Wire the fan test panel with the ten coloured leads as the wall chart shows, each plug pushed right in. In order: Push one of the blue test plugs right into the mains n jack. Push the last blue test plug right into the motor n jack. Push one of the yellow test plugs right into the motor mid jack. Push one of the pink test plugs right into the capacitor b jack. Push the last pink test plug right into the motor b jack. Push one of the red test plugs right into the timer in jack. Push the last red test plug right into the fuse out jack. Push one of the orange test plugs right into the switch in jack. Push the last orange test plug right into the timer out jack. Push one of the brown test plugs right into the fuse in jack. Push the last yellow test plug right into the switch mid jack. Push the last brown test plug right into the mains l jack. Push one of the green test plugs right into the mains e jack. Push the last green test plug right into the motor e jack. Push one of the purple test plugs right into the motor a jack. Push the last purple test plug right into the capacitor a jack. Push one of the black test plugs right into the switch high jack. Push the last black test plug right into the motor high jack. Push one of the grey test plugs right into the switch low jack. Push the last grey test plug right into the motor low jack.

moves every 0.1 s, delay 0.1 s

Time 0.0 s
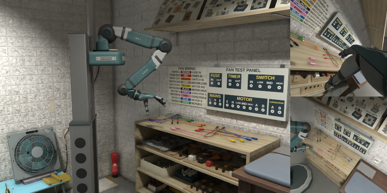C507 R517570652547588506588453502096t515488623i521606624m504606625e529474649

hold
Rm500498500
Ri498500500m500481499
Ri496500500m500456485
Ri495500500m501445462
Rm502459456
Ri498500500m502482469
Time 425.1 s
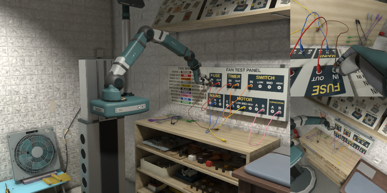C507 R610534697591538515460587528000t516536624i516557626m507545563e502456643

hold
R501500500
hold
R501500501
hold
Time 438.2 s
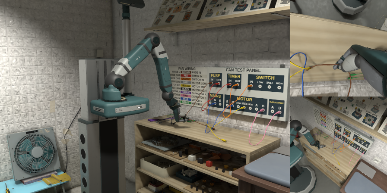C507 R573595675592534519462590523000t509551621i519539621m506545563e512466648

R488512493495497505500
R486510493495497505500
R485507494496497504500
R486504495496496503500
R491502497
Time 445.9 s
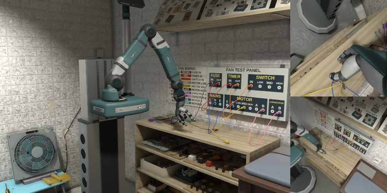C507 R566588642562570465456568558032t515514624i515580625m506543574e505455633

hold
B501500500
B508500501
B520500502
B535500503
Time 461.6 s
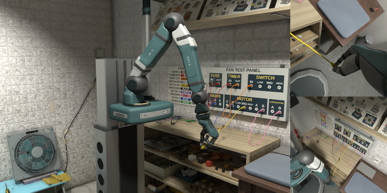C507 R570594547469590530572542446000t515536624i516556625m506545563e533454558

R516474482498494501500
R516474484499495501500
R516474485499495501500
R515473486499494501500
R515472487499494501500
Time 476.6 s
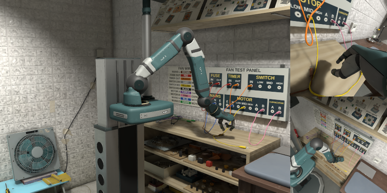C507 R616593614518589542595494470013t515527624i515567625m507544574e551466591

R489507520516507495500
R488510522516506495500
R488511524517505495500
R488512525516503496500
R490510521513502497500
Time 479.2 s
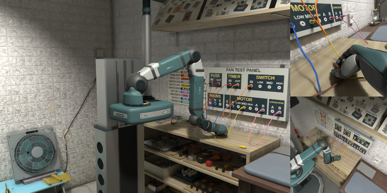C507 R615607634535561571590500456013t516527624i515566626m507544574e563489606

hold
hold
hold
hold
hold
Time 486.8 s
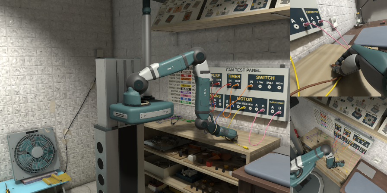C507 R625607611549559564579501439000t516537624i516558626m507545564e567491592

Rt500501500i500499500m500500501
Rt500498500i500502500m500500501
Rt500496500i500504500
Rt499492499i499507499m500500501
Rt499490499i499508499m500499505
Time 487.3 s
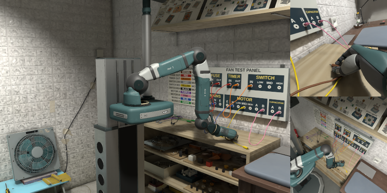C507 R625607611549559564579501439004t516534625i516561626m507545564e567491592

Rt499491499m500500504
Rt499494500m499499507
Rt499497500i499502500
Rt500503500i500497499m500499505
Rt500511498i501490498m500499500
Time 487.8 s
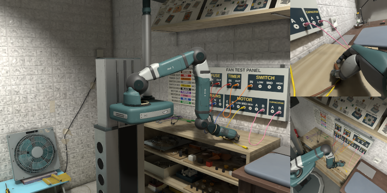C507 R625607611549559564579501439016t515524624i515568625m506544572e567491592

Rt501516497i502486497m500500497
Rm500500497
Rt500503499i500498499m500500497
R500495500499499500500t499499501i499501501m500500497
R500485500498499500500t499498501i499502501m500500497
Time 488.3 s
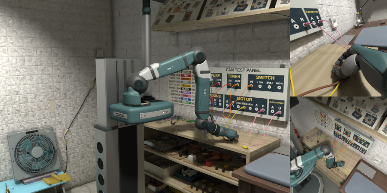C507 R625607611549559564579500439001t516535622i517559623m506543569e567491592

R500476500495497500500t499497501i499503501m500500497
R500474500490495501500t499493501i499507501m500498504
R501477499486493501500
R501484496487493501500m500499504
Rm500500502
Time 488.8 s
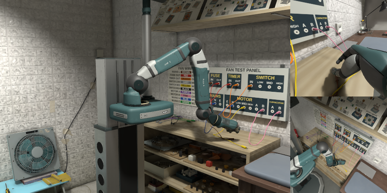C507 R625596610543570558584492447010t515528624i515566625m506541571e561478591

R500498499498499500500m500501502
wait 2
Rm500501501
Rm500501501
R500499500499499500500
R500497500495497500500m500501501
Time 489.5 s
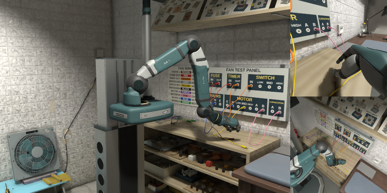C507 R625595610542572556585490449012t515527624i515567625m507543573e559476590

R500495500491495501500
R501494498488493501500
R502494495485492501500
R503495492484491502500
R504497489483491502500
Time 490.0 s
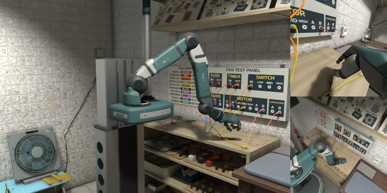C507 R625593608536581546590483460013t515527624i515567625m507544574e557472589

R504498486483491502500
R504498485484491503500
R505498484484491503500
R505498483484491502500
R504499483484490503500
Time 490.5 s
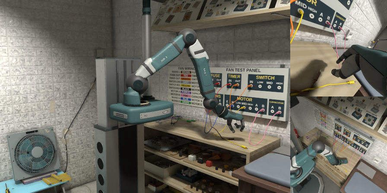C507 R627592600525594524596478483013t515527624i515567625m507544574e554468586

R504499483484490503500
R505499482484489503500
R505500482484489503500
R504501483485489504500
R504501483485489504500
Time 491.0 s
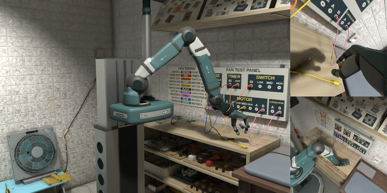C507 R629592590518598499598482509013t515527624i515567625m507544574e553466582

R504502483486488504500
R504504484486488504500
R503507486488489504500
R503511489490490503500
R501516494492492502500
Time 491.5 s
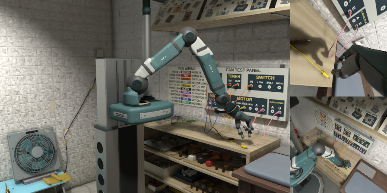C507 R631594581513596476594495533013t515527624i515567625m507544574e554468580

R500516498496495501500
R500509500
hold
R499500500500500500500
hold
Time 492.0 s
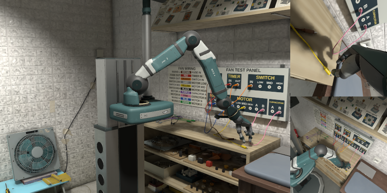C507 R632600579513595470591500540013t515527624i515567625m507544574e557471579

R497503499
R491509497
R488514496500501500500
R492515498
R497513499
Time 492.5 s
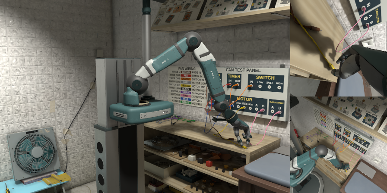C507 R628604578513595470592500540013t515527624i515567625m507544574e558473579

R499507500
hold
Rt501502500i501498500
Rt501507499i501493499m500500498
Rt502511497i502489497m500500497
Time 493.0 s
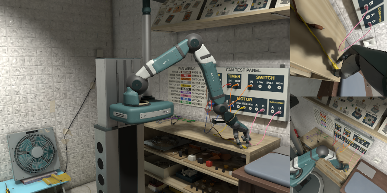C507 R628606578513594470592500540012t515528624i515566625m507544574e560475579

Rt501510498i501489497m500500497
R500501500498498500500m500500497
R501500502494493497500t500502500i500498500m500500497
R502501503491489495500t500503500i500498500m500500497
R502501504490488494500m500500497
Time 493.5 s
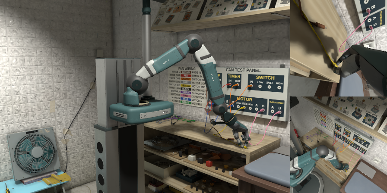C507 R628606578518592466589500546001t516535623i516558624m507544569e560475579

R502501504489488494500i500497499m500500497
R502502504489488493500t500502499i500498499m500500497
R502502504489489492500t500501500i500499501m500500497
R501502503490490491500i500500501m500501499
R501502503490490490500t501502500i500499500
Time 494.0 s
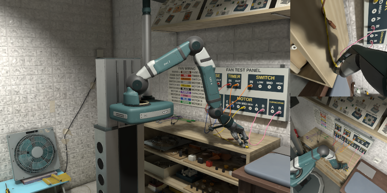C507 R630607580538581455576500565001t515535623i516558624m507544565e562478581

R502503504489490490500t501504499i500498499
R502503504490491490500i500497499
R501503503490492489500t502505499i501496499m500500499
R501503502492494490500t501503499i500498499
R501502501496497494500t500501500i500499500m500500501
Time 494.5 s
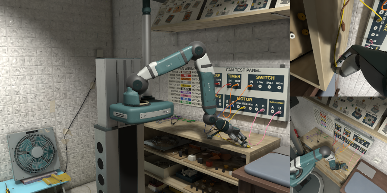C507 R631607581560562449565500576001t515535623i516558624m507545564e565484583

R500501501t500501500i499500500m500500501
R499501501t500501500i500499500
R499501501t501501500i500499500
hold
Rt502500500i500502500m499499509
Rt501504499i500498499m499499508
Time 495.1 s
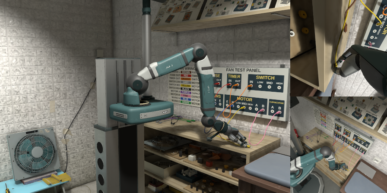C507 R631607582563559449563499577002t514534624i516559625m507545565e566486584

Rt502508498i501494498m500500503
Rt501508498i501493498m500500497
Ri501493498
Ri501493498m500500497
Rm500500497
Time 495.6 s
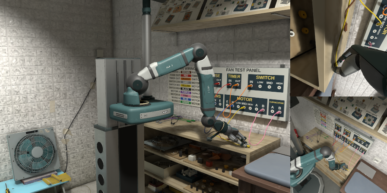C507 R631607582563559449563499577000t515536624i516559625m506544569e566486584

Rm500500497
Ri501493498m500500497
Rt501507498i501492498m500500497
R499496501t501511497i502488496
R498491501499499501500m500501498
R498486501t501509497i501492497
R498483501500500500500t501504499i501496499
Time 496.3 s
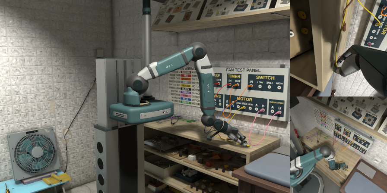C507 R631605582563559449563500578000t515536624i516558625m507544564e565484584

R499488501
R500495500m500500501
Rt500505499
hold
hold
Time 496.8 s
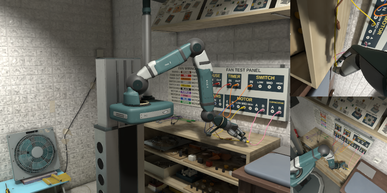C507 R631601582563559449563500578001t515535624i516558625m507545564e563480584

hold
R501495500497498497500t500506498i500494498
R503491499494497494500
R504487498492496491500
R505484497490495488500
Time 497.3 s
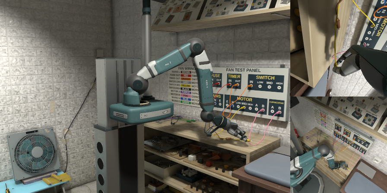C507 R631598582566554448561501579001t515536624i516558625m507545564e563480584

R506481497488495487500
R507479497487495488500
R509476497486496489500
R511471498485496489500
R514463498484496491500
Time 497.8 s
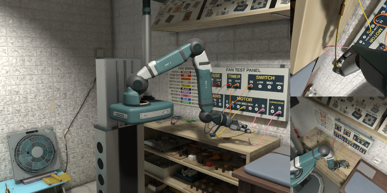C507 R636587581580526446555507583001t515536624i516558625m507545564e563480584

R516456499484497494500
R517454499485497497500
R517455499486498499500t501506498i501493498
R515462499489498499500
R511471499492499499500
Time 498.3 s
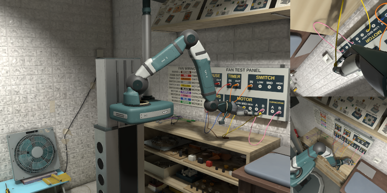C507 R644563580585502447551526582001t515536624i516558625m507545564e554468583

R506484500495499500500i501494498
R502494500
R500500500500500500500
hold
hold
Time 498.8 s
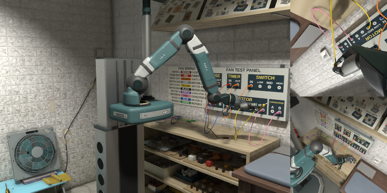C507 R648555580585498448550533580001t515536624i516558625m507545564e550464583

hold
hold
hold
hold
hold
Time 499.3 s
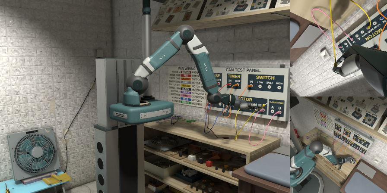C507 R648555580585498448550532580001t515536624i516558625m507545564e550464583

hold
hold
hold
hold
R501493503496499500500
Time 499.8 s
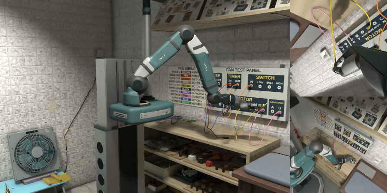C507 R648555580585498448550532580001t515536624i516558625m507545564e550464583

R502485507491497499500
R502478511487496498500
R503474514484495499500
R504472515482494500500
R503472515482494501500
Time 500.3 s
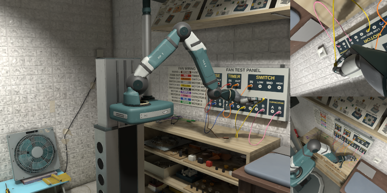C507 R649546585588487455546546576001t515536624i516558625m507545564e546460584

R503475516483494503500t500507498i501492497
R504479516483493506500t500509498i501491497m500500499
R504483516484493509500t501510497i502489496
R504486516486493511500t501512496i502488496
R504488515487493512500t501513496i502487496
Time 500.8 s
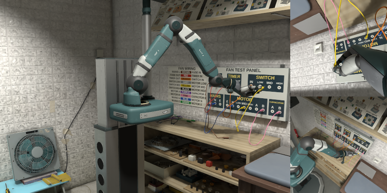C507 R651534594594483471532572562001t515536624i516558625m507545563e536452586

R504490515487493512500t501514495i502486495
R505491516487492513500
R507491516488492513500
R510493517488492512500
R515496520489491512500t501511497i502488496
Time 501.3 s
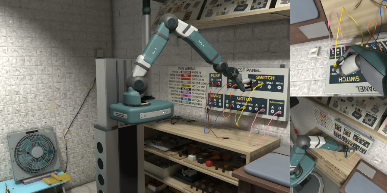C507 R654529603599500487506590544000t514536624i516557625m507545563e531450587

R523500525489490512500t501506498i501493497
R529504527490490512500t501505499i501494498
R528508524492492509500
R523511520495494506500m500500501
R514511512497496503500
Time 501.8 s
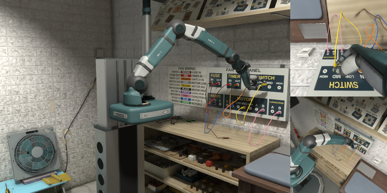C507 R667530616598520502480595525001t515535624i516558625m507545563e542458592

R506509506i501494498
hold
R500501501
hold
hold
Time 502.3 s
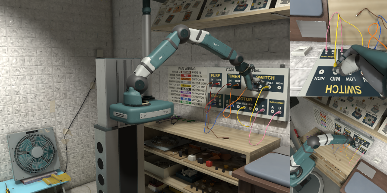C507 R671534620597523505477595522001t515535624i516558625m507545564e547462594

hold
hold
hold
hold
hold
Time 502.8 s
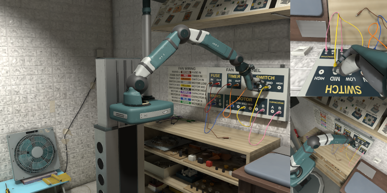C507 R671534620597523505477595522001t515535624i516558625m507545564e547462594

R501500500501500497500
R502501501501499494500
R502501502i501495499m500500501
R502500502
R502500502t500505498
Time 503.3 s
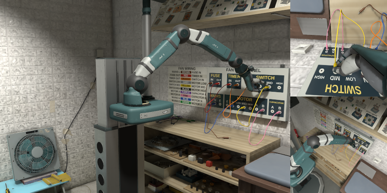C507 R671534620598517506482596522001t515535624i516558625m507545564e547462594

R502500502m500500501
R502499502500500499500
hold
R501500501
R500500500500500500500
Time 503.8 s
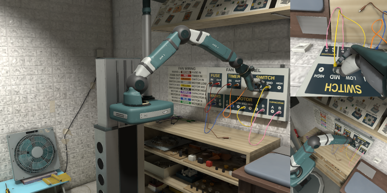C507 R673534621598517506482596522001t514535624i516558625m507545565e547463594

hold
R500499500
hold
hold
R501500501
